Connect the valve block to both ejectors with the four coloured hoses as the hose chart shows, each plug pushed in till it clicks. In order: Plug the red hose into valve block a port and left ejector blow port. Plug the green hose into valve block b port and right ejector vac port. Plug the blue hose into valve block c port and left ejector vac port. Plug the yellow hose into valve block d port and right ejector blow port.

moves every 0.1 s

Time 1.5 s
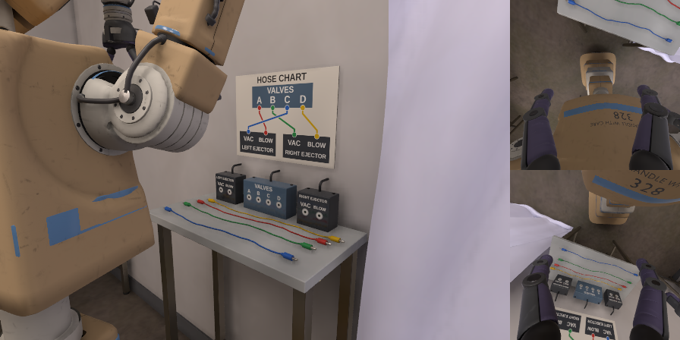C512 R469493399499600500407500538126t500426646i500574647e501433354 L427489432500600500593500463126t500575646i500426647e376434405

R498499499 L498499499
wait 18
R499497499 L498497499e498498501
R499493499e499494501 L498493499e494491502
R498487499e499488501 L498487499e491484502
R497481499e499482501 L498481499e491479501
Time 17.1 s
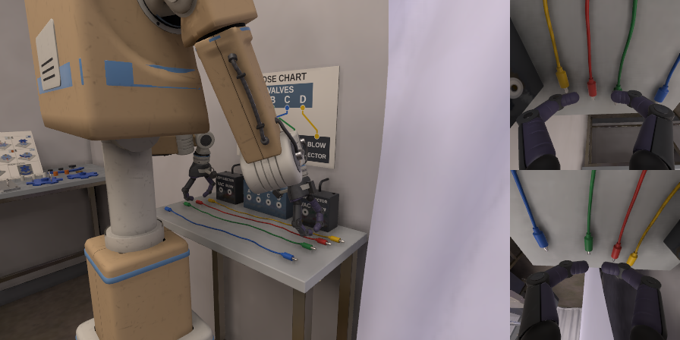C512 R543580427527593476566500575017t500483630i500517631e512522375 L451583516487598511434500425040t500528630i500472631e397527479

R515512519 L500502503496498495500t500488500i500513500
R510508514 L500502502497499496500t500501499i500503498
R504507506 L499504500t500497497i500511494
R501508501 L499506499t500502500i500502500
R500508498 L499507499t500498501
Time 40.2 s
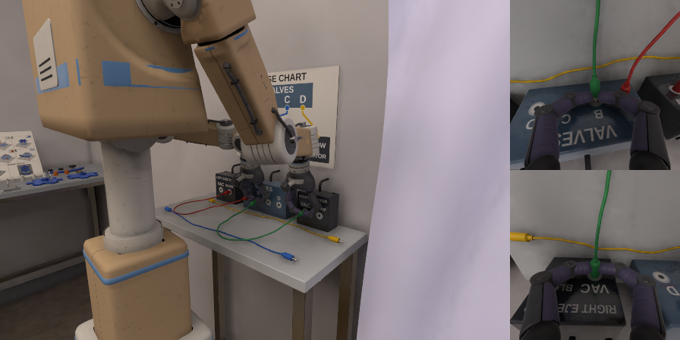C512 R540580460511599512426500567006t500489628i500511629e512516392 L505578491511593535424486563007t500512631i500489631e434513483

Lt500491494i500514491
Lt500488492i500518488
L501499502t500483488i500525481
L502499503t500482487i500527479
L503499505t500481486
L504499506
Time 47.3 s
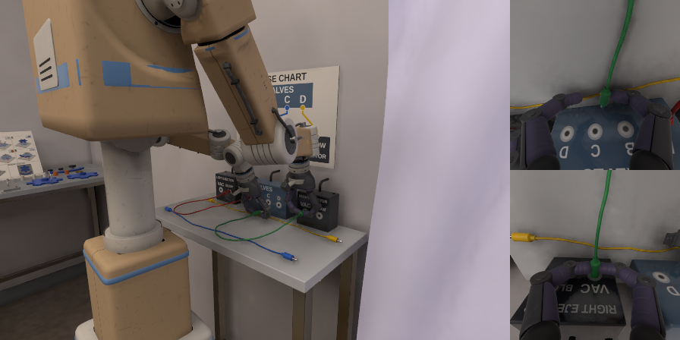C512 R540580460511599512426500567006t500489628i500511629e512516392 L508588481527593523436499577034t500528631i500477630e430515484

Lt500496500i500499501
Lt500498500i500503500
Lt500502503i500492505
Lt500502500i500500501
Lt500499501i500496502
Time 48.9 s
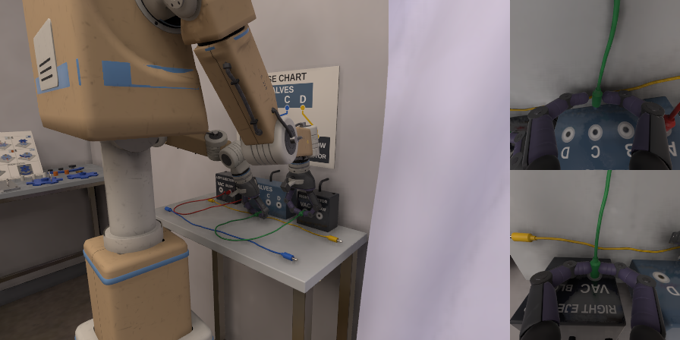C512 R540580460511599512426500567006t500489628i500511629e512516392 L507588482533592523442500582015t500517629i500485629e427516486

L499500502501504498500t500501501i500498502
hold
hold
Lt500496501i500504501
Li500505500
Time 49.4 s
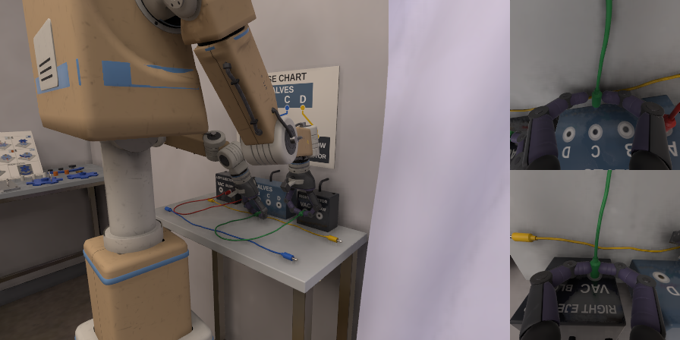C512 R540580460511599512426500567006t500489628i500511629e512516392 L507588482534591523444500583015t500516630i500484631e426516487

Lt500495500
Lt500496500i500506500
Lt500500499i500502499
Lt500498498i500506497
Lt500495497i500509495
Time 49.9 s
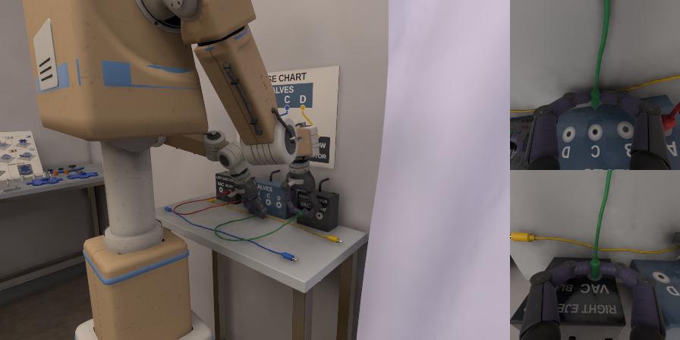C512 R540580460511599512426500567006t500489628i500511629e512516392 L507588482534591522444500583010t500514630i500488631e426516487

Li500509495
hold
hold
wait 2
L499494499500499501500t500493496i500512493
L498489498501497502500t500491495i500514492
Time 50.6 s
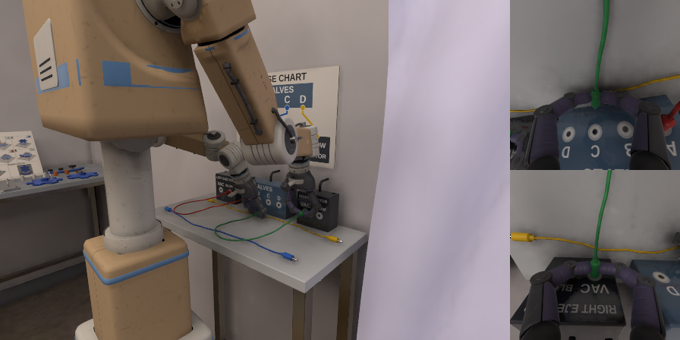C512 R540580460511599512426500567006t500489628i500511629e512516392 L507588482534591523444500583008t500513629i500489630e426516487

L495486497503492505500
L490484499503487508500
L486481506502485510500
L483481514501485509500
L490488516500488507500
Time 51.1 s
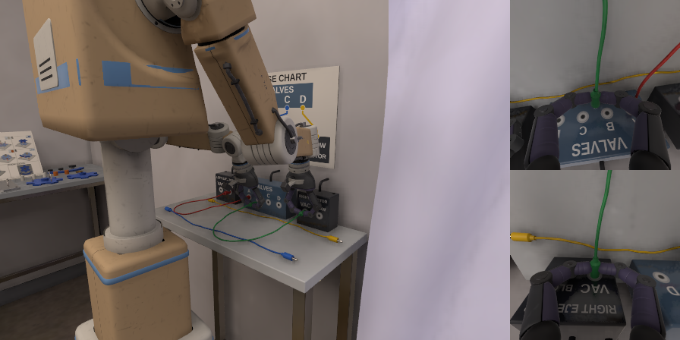C512 R540580460511599512426500567006t500489628i500511629e512516392 L502580483518594530430490571007t500513629i500489630e428517482

L497496513500491505500
L501499508500495503500
hold
hold
hold
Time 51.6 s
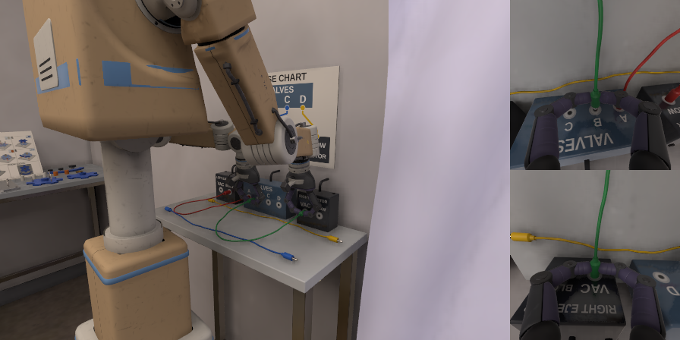C512 R540580460511599512426500567006t500489628i500511629e512516392 L501578487509594531424486563007t500513629i500489630e430516481

L501501502
L502502504
L503502504
L502501504
L502501503
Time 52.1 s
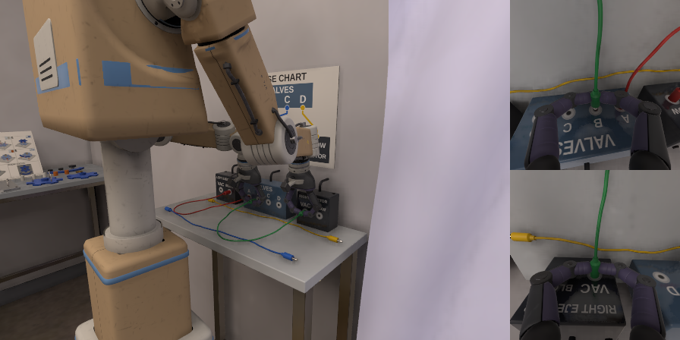C512 R540580460511599512426500567006t500489628i500511629e512516392 L502579488509594532424486563007t500513629i500489630e432515481

L502500503
L502500504
L502499505
hold
L501499502
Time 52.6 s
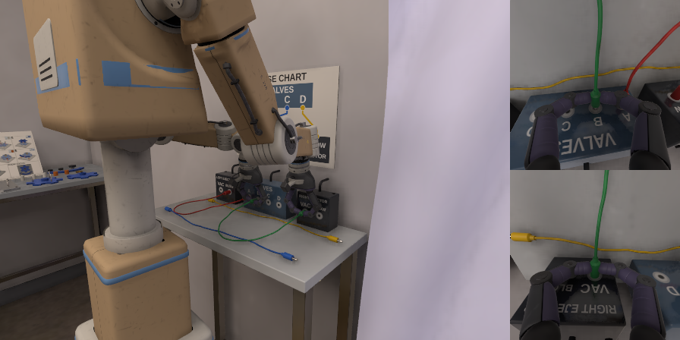C512 R540580460511599512426500567006t500489628i500511629e512516392 L503579490509594532424486563007t500513629i500489630e433514482

hold
hold
L501500503t500490494i500516490
L503500504t500484490i500524483
L505500506t500483489i500525481
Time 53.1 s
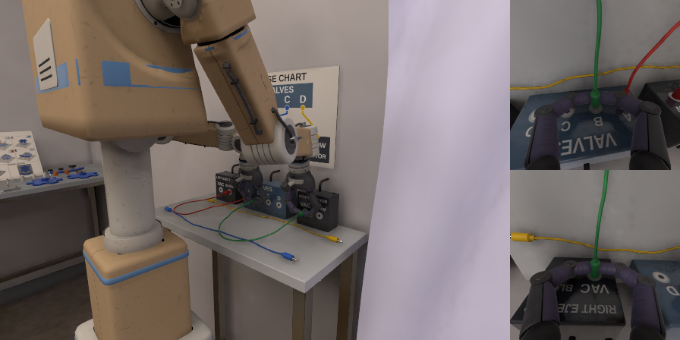C512 R540580460511599512426500567006t500489628i500511629e512516392 L503580490509594532424486563006t500512629i500490630e433513482

L506499508i500526481
L507499509
L508499509
L507499509
hold
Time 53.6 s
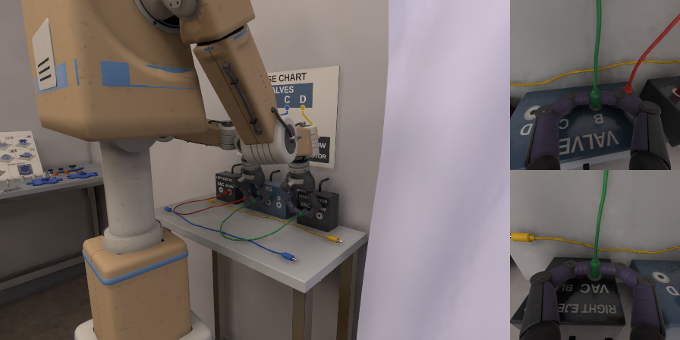C512 R540580460511599512426500567006t500489629i500511629e512515392 L505580492509594532424486563006t500512628i500490629e435512482

hold
R502498503t500508495i500486492 L502499504t500491495i500514492
R500499501t500499500i500499500 L500499502t500500499i500501500
R500499500t500498500i500501500 Lt500502500i500499500
R499499500t500498500i500501500 L500499501t500502500i500499500
R499498499 L499498500
